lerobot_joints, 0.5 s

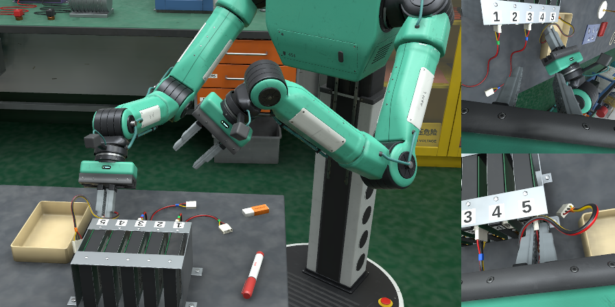R joints 43 11 -30 72 -144 62 -11, 802 -99 939, 57 39 -72, 56 -83 0, 5. L joints 43 10 -24 96 -131 89 68, 683 34 1087, 36 -60 -72, 33 -64 69, 43. Torso joints 729. Camera 1448 716 1607, -71 -54 -45, -61 79 1
{"right_j1.pos": 42.5, "right_j2.pos": 11.5, "right_j3.pos": -29.8, "right_j4.pos": 71.8, "right_j5.pos": -143.7, "right_j6.pos": 62.0, "right_j7.pos": -10.5, "right_grip.pos": 5, "left_j1.pos": 43.4, "left_j2.pos": 10.2, "left_j3.pos": -24.3, "left_j4.pos": 95.5, "left_j5.pos": -131.0, "left_j6.pos": 88.7, "left_j7.pos": 67.7, "left_grip.pos": 39, "t1.pos": 728.6}

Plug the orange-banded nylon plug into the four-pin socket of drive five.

{"right_j1.pos": 41.4, "right_j2.pos": 12.1, "right_j3.pos": -29.6, "right_j4.pos": 73.8, "right_j5.pos": -144.0, "right_j6.pos": 61.2, "right_j7.pos": -9.9, "right_grip.pos": 0, "left_j1.pos": 43.3, "left_j2.pos": 10.2, "left_j3.pos": -24.3, "left_j4.pos": 95.9, "left_j5.pos": -131.0, "left_j6.pos": 88.9, "left_j7.pos": 67.8, "left_grip.pos": 39, "t1.pos": 728.6}
